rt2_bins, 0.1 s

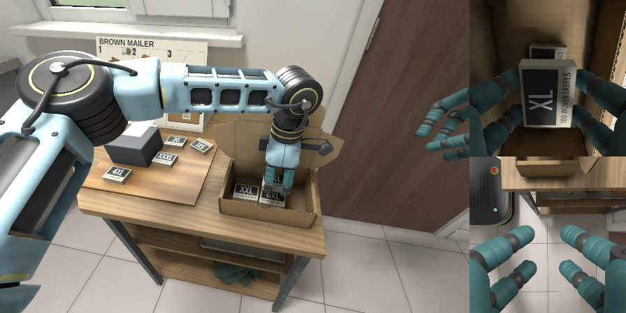R 470 -268 237, 0 39 -92, 100 0 0, 21, tips 19 -19 131, 19 19 131, -19 19 131, -19 -19 131. L 465 -17 84, 0 0 -100, -100 -1 0, 40, tips 19 28 130, 19 -28 131, -19 -28 131, -19 28 130. Base. Head 11 43. Camera 134 15 459, 72 15 -68, 20 -98 0

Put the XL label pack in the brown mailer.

0 128 128 128 128 128 128 206 128 128 128 128 128 128 128 128 128 128 128 128 129 129 118 128 128 128 198 128 128 128 128 128 128 128 128 128 128 128 128 128 128 128 128 128
